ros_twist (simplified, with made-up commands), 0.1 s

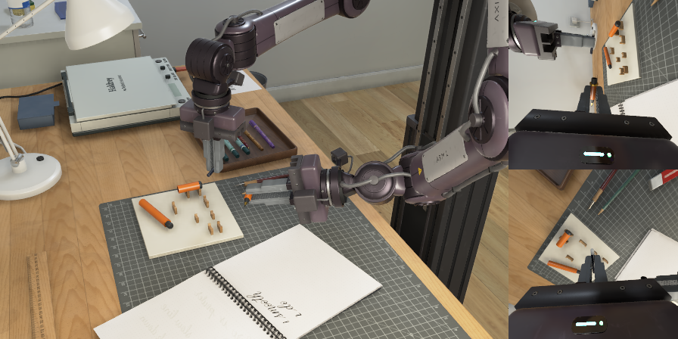R 335 -108 868, 0 0 -100, -74 67 0, 5. L 297 14 872, 84 -49 -23, -19 11 -97, 10. Base. Camera 562 778 1432, -28 -80 -53, -95 33 0

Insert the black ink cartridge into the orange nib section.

right_twist: {linear: {x: -0.040, y: 0.036, z: 0.042}, angular: {x: 0.01, y: -0.01, z: -1.81}}
right_gripper: {position: 0.000}
left_twist: {linear: {x: 0.000, y: 0.000, z: 0.000}, angular: {x: 0.00, y: 0.00, z: 0.00}}
left_gripper: {position: 0.000}
cmd_vel: {linear: {x: 0.000, y: 0.000}, angular: {z: 0.00}}
